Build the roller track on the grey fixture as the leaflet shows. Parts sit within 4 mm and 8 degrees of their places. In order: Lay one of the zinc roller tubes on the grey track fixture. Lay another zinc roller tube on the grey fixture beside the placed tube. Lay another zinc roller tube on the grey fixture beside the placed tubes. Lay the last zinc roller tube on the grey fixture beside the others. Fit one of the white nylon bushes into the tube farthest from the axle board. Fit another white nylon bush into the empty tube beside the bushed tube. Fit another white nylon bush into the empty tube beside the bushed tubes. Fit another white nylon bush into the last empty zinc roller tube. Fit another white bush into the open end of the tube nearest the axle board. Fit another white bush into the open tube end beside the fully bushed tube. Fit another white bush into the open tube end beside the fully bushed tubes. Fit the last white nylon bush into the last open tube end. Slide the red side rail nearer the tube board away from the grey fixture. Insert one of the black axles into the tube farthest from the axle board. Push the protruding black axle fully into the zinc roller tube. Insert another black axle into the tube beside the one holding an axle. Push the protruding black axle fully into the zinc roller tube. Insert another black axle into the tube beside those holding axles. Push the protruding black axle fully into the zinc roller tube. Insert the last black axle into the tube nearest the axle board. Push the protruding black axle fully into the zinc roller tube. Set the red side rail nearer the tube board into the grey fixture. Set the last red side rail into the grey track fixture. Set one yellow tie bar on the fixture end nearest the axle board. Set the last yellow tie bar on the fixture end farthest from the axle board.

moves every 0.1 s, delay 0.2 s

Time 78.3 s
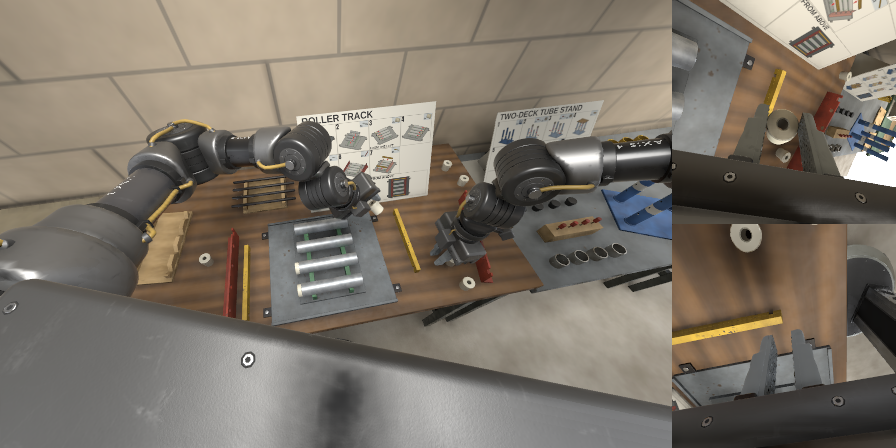C557 R558641316489599498520500402016e614541307 L518625345553574542567433533031e422576337 E510557

R453504522501500497500 L466501489486488492500
R452504522501500496500e443502521 L465501489486488492500
R453504522501500496500e443501517 L465500488485488493500
R454504522501500497500e443504512 L466500488485488493500
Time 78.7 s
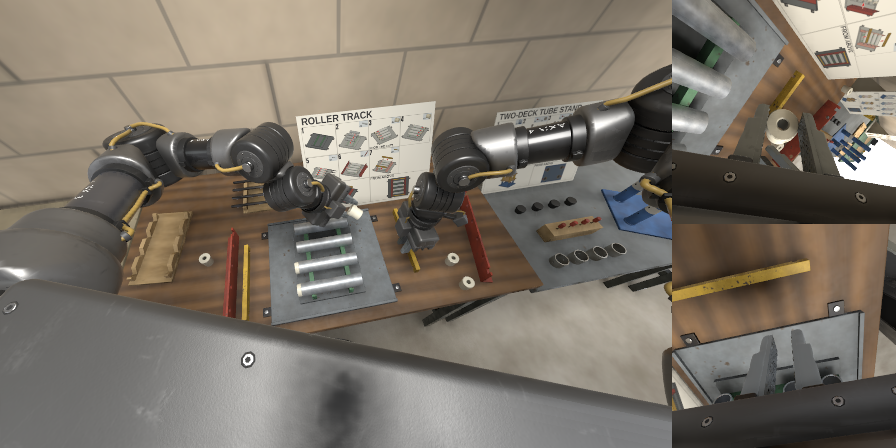C557 R538643325494600498520500402016e591542317 L504625340555575536551436557031e405577332 E510557

R457506520501500497500 L466500488486488493500
R463510517501500497500 L466500489486488493500
R475518511 L466499489485488494500
R489526505 L467501489485489494500
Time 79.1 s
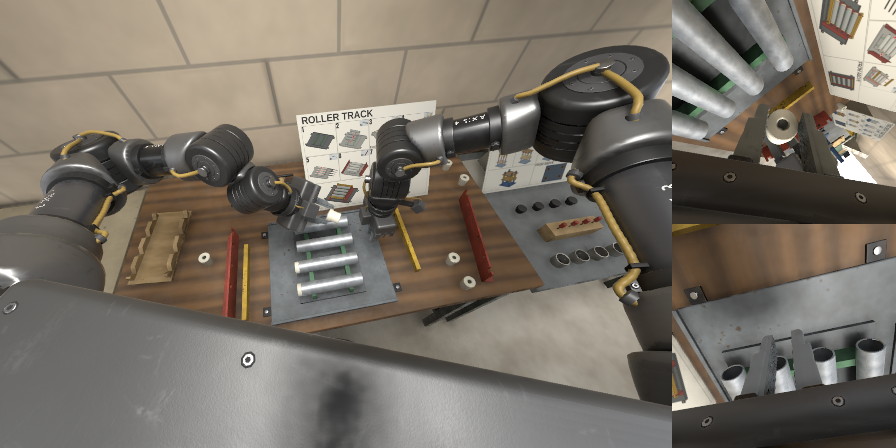C557 R520644333499600499520499402016e569544320 L490624335557576531532445577031e387576324 E510557

R497527502 L469503489486489494500
R498523500 L469505489485488495500
R498513499 L469508489485488495500
L470512490485488495500
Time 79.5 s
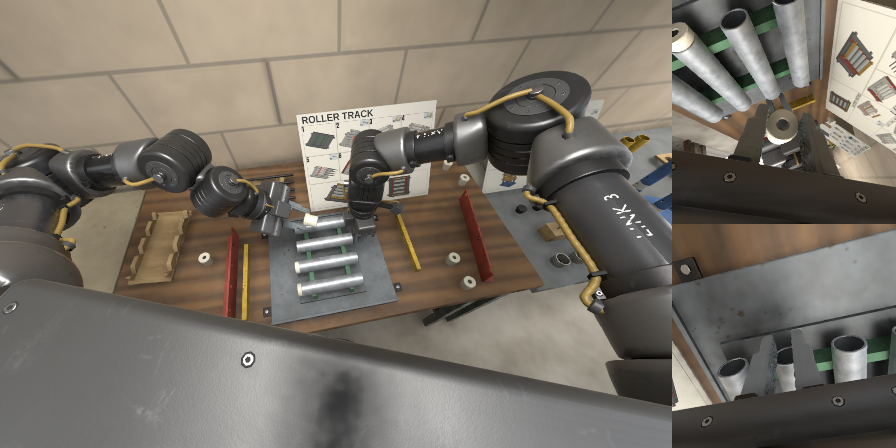C557 R514654336500600499520499402016e563552321 L476625330559577524514461591031e371574311 E510557

L472520491485488495500
L475528491485488495500
R501500500 L481540493486489496500
L487548495488490497500
